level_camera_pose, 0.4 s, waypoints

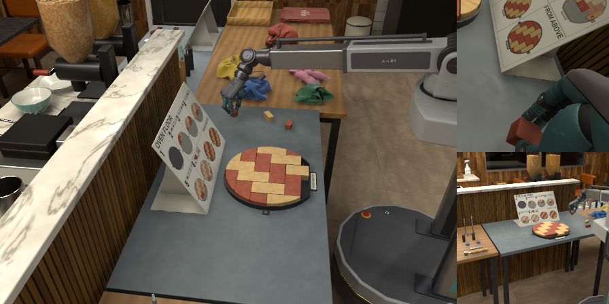R 3 871 1485, -1 100 0, -74 0 -67, 19, tips 15 30 121, 24 63 123, 5 64 123, -8 28 66, -17 30 58. Base. Camera 1745, -1 59 81, 100 2 0
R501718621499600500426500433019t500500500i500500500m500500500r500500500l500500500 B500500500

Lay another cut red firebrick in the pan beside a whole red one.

R514718596500600499465499406004t503523491i498487497m500490496r500500497l501501500
